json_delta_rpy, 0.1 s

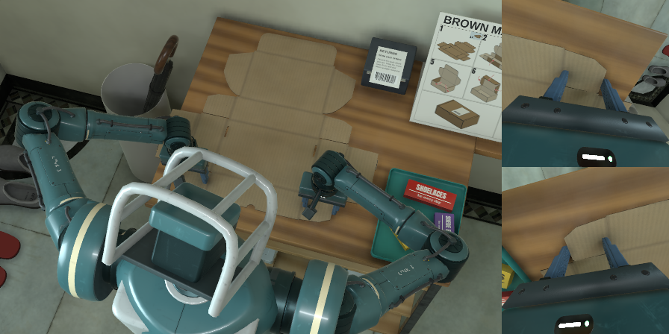R 403 -149 17, -1 4 -100, -2 100 4, 61. L 397 179 17, 0 -5 -100, -1 100 -5, 61. Base. Camera -292 -230 1613, 42 15 -89, 28 -96 -3

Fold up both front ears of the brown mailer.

{"right": {"position": {"x": -2.8, "y": 0.8, "z": 2.4}, "rotation": {"roll": 0.3, "pitch": 0.0, "yaw": -0.2}, "grip": 0.53}, "left": {"position": {"x": -1.2, "y": 1.9, "z": 2.3}, "rotation": {"roll": -0.4, "pitch": -0.1, "yaw": -0.5}, "grip": 0.53}}
